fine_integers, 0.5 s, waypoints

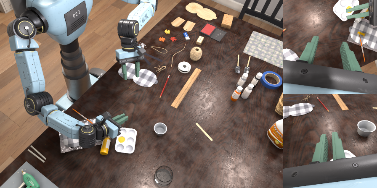R 548 -214 866, 17 91 -37, 98 -11 18, 11. L 492 -86 999, 30 -31 -90, -54 -83 10, 46. Camera 916 -687 1885, -30 50 -81, 82 57 4
54780,-21415,86598,-15357,-15462,-12264,1088,49185,-8646,99867,27601,-7844,5608,4580

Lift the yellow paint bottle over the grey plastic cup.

54804,-21491,86627,-15380,-15578,-12246,4140,49201,-8630,99848,27594,-7792,5603,4580
